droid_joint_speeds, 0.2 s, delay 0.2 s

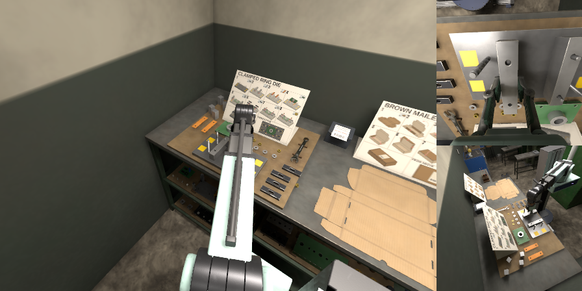R joints 64 93 76 38 0 -93 26, 302 -516 87, 0 1 -100, 100 -1 0, 30. Torso joints 658. Base. Camera 2 101 792, 41 -59 -70, -83 -56 0

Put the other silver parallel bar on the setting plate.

[0.00, -0.03, 0.000, 0.000, 0.00, 0.03, 0.00, 0.80, 0.000, 0.000, 0.000, 0.00]
